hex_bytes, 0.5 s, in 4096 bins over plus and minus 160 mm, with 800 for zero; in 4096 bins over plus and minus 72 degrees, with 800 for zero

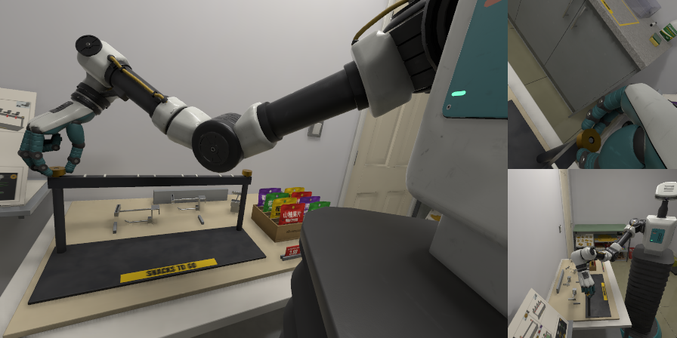R -378 167 460, -1 100 0, -61 0 -79, 21, tips 15 30 124, 24 65 125, 7 67 126, -10 40 65, -21 39 59. Base. Camera 1230, 3 24 97, 99 -14 0

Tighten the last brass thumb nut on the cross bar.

80D7F87FC802809B1DF3981B8897B17ED7B97E77FD7BB7D67F57FF7CB7FF8017DB800800800
